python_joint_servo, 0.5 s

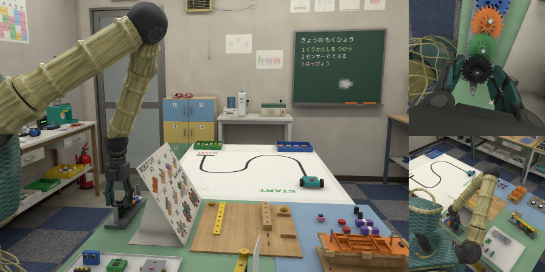R joints 128 23 31 135 -88 -38 52, 498 -116 829, 0 0 -100, 63 -78 0, 61. Torso joints 616. Base. Camera -64 -1298 1309, 63 76 -18, 77 -64 -1
arm.servo_j([2.239, 0.409, 0.534, 2.351, -1.537, -0.656, 0.914])
arm.gripper.move(0.061)
torso.move(0.616)
base.move(0.000, 0.000, 0.000)

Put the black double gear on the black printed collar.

arm.servo_j([2.217, 0.399, 0.524, 2.345, -1.573, -0.643, 0.941])
arm.gripper.move(0.051)
